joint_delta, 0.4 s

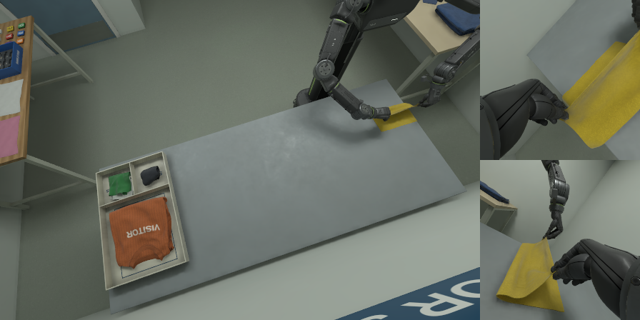R joints 47 34 -74 72 140 -40 -89, 512 -33 73, 0 55 -84, 23 81 54, 0, tips 10 36 105, 19 42 105, 3 45 108, -11 38 102, -23 40 92. L joints 86 48 -121 105 45 -44 78, 502 191 73, -17 -4 -99, -98 10 16, 0, tips 13 -34 106, 18 -43 106, 3 -39 106, -11 -38 103, -24 -40 92. Torso joints 797. Base. Camera 994 -907 1187, -36 2 -93, 23 97 -7

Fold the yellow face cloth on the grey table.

R502405534313513415424500t504517495i498492497m501491496r500500500l500500500 L482439482380550564459501t501484494i499510496m501504498r500500500l500500500 T499
